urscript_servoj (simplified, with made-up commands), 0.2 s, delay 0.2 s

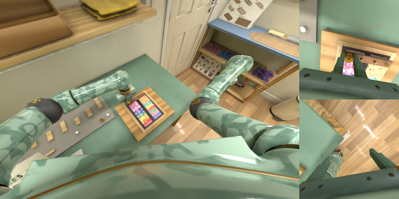R joints 44 -5 53 86 94 135 75, 437 -457 118, 0 0 -100, 0 -100 0, 110. L joints 57 22 -77 87 89 -104 127, 443 94 75, 0 0 -100, 54 -84 0, 24. Torso joints 415. Base. Camera 108 -7 637, 51 -6 -86, -11 -99 0
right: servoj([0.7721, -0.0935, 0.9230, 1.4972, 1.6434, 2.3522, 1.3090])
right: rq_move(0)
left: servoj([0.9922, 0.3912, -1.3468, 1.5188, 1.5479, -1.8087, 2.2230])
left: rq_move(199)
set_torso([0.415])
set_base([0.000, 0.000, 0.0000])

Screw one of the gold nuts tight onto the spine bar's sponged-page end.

right: servoj([0.7726, -0.0932, 0.9226, 1.4962, 1.6430, 2.3524, 1.3094])
left: servoj([0.9938, 0.3927, -1.3579, 1.5208, 1.5397, -1.7972, 1.6184])
left: rq_move(255)
set_base([0.000, 0.000, 0.0002])
